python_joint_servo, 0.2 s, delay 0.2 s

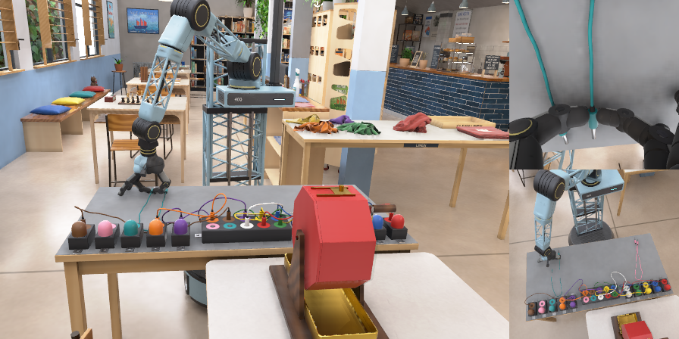R joints 42 61 -11 103 8 26 54, 416 -478 12, -17 4 -98, -34 -94 2, 8, tips 0 -18 157, 30 115 165, 0 13 159, -30 105 172. Torso joints 640. Base. Camera 1984 -549 614, -91 29 -31, 30 95 4
arm.servo_j([0.729, 1.061, -0.190, 1.790, 0.146, 0.448, 0.949])
arm.gripper.move(0.008)
arm.move_thumb(0.000, -0.018, 0.157)
arm.move_index(0.030, 0.115, 0.165)
arm.move_middle(0.000, 0.013, 0.159)
arm.move_ring(-0.030, 0.105, 0.172)
torso.move(0.640)
base.move(0.000, 0.000, 0.000)

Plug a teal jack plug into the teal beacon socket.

arm.servo_j([0.730, 1.024, -0.193, 1.802, 0.145, 0.478, 0.942])
arm.gripper.move(0.000)
arm.move_thumb(0.000, -0.014, 0.156)
arm.move_index(0.030, 0.102, 0.173)
arm.move_middle(0.000, 0.006, 0.156)
arm.move_ring(-0.030, 0.104, 0.173)
